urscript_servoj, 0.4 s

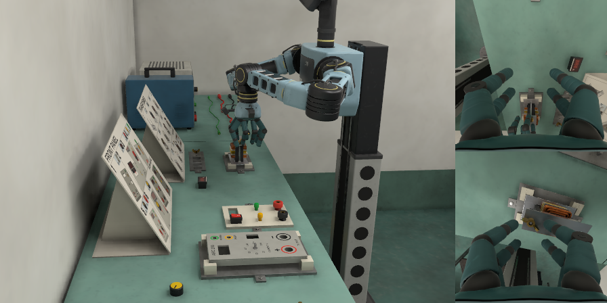R joints 72 11 -81 107 74 -100 168, 345 44 111, 0 0 -100, 26 -96 0, 37, tips 19 -27 131, 19 27 131, -19 25 131, -19 -26 131. L joints 76 70 -72 132 -91 97 60, 363 236 161, 0 0 -100, 100 -1 0, 55, tips 19 36 131, 19 -35 131, -19 -35 131, -19 36 131. Torso joints 729. Base. Camera 581 1778 635, -9 -95 -31, -100 10 1
servoj([1.2489, 0.1848, -1.4096, 1.8633, 1.2882, -1.7496, 2.9316]) # right
rq_move(170) # right
set_thumb([0.019, -0.027, 0.131]) # right
set_index([0.019, 0.027, 0.131]) # right
set_middle([-0.019, 0.025, 0.131]) # right
set_ring([-0.019, -0.026, 0.131]) # right
servoj([1.3272, 1.2222, -1.2577, 2.2975, -1.5826, 1.6866, 1.0547]) # left
rq_move(129) # left
set_thumb([0.019, 0.036, 0.131]) # left
set_index([0.019, -0.035, 0.131]) # left
set_middle([-0.019, -0.035, 0.131]) # left
set_ring([-0.019, 0.036, 0.131]) # left
set_torso([0.729])
set_base([0.000, 0.000, 0.0000])

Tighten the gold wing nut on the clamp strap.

servoj([1.2706, 0.1737, -1.4167, 1.8045, 1.3013, -1.7311, 2.6864]) # right
set_index([0.019, 0.026, 0.131]) # right
set_middle([-0.019, 0.026, 0.131]) # right
rq_move(127) # left
set_index([0.019, -0.036, 0.131]) # left
set_middle([-0.019, -0.036, 0.131]) # left
